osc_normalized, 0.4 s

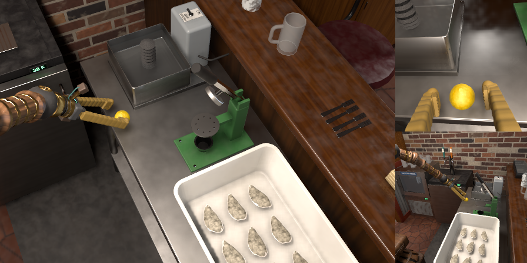R 674 723 53, 68 11 -73, 17 -99 0, 78. Camera 463 -164 1321, 29 46 -84, 88 -46 5

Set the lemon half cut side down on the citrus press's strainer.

[0.126, 0.021, -0.126, 0.008, 0.001, -0.002, 0.42]
